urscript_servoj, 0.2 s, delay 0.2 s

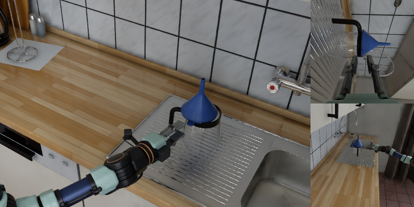R joints 30 -5 105 58 -23 30, 497 -197 145, 98 -19 -5, 6 6 100, 26. Torso joints 291. Base. Camera -257 -562 886, 68 40 -61, 53 -85 3
servoj([0.5207, -0.0924, 1.8330, 1.0095, -0.3976, 0.5168])
rq_move(185)
set_torso([0.291])
set_base([0.000, 0.000, 0.0000])

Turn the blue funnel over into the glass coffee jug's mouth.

servoj([0.5351, -0.0888, 1.7823, 1.2380, -0.3810, 0.3510])
set_base([0.000, 0.000, -0.0001])
